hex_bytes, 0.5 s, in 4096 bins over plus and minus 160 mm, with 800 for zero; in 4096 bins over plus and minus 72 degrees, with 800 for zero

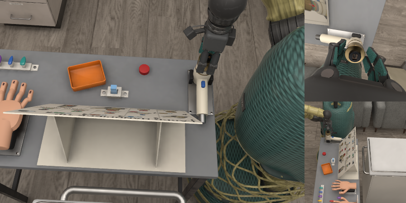R 191 721 512, 0 100 -1, 18 1 98, 60. Camera 844, 4 89 45, 100 -4 0

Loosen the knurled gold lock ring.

8037FB7FA8007FCC99A65
